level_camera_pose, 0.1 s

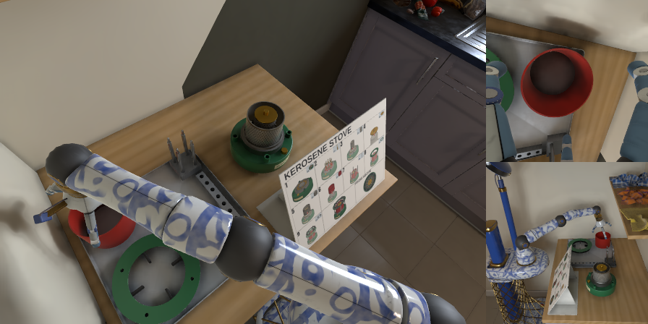R -345 646 272, -28 95 11, -29 -19 94, 142, tips 0 -98 136, 85 49 136, -85 49 137. Base. Camera 1636, 4 84 54, 100 -5 0
R414661318472595511471481594142t500500500i500500500m500500500 B500500500

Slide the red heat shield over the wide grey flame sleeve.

R414663318471595511471481594142m500500499
